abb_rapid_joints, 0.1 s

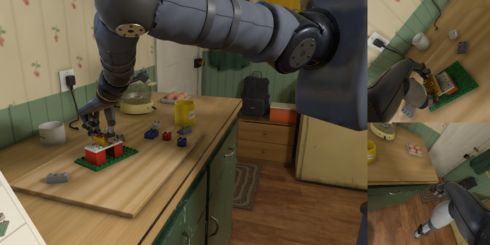R joints 74 56 -52 131 63 -101 63, 464 -209 252, 0 0 -100, 100 0 0, 96, tips 15 -12 123, 21 106 124, 4 106 125, -13 107 122, -28 104 102. L joints 24 103 -48 115 54 -40 65, 430 517 87, 0 0 -100, -91 -40 0, 41, tips 15 -15 124, 24 -72 125, 6 -72 125, -10 -42 56, -22 -42 51. Torso joints 769. Base. Camera -374 703 390, 83 -46 -31, -49 -87 0
T_ROB_R: MoveAbsJ [73.9,55.6,-52.0,130.9,63.4,-100.5,63.1], vmax, fine, tool0;
T_ROB_R: g_MoveTo 96.0;
T_ROB_R: Set_thumb [14.9,-12.0,123.1];
T_ROB_R: Set_index [21.1,105.6,124.2];
T_ROB_R: Set_middle [3.9,106.3,125.3];
T_ROB_R: Set_ring [-12.5,106.7,121.6];
T_ROB_R: Set_little [-28.2,104.3,102.2];
T_ROB_L: MoveAbsJ [24.0,103.1,-48.5,115.1,53.7,-40.2,65.0], vmax, fine, tool0;
T_ROB_L: g_MoveTo 41.4;
T_ROB_L: Set_thumb [15.1,-15.5,124.3];
T_ROB_L: Set_index [23.7,-72.0,125.1];
T_ROB_L: Set_middle [6.4,-71.7,125.2];
T_ROB_L: Set_ring [-10.4,-41.9,56.1];
T_ROB_L: Set_little [-22.0,-41.8,50.8];
Set_torso [769.0];
Set_base [0.0,0.0,0.0];

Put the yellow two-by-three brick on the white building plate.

T_ROB_R: MoveAbsJ [74.0,55.6,-52.0,130.9,63.4,-100.6,63.1], vmax, fine, tool0;
T_ROB_L: MoveAbsJ [24.0,103.6,-49.0,115.6,53.2,-39.9,65.7], vmax, fine, tool0;
T_ROB_L: g_MoveTo 26.5;
T_ROB_L: Set_thumb [19.1,-50.5,114.3];
T_ROB_L: Set_index [21.8,-54.0,120.1];
T_ROB_L: Set_middle [5.6,-53.8,119.0];
T_ROB_L: Set_ring [-10.6,-42.1,56.0];
T_ROB_L: Set_little [-21.6,-41.9,50.6];
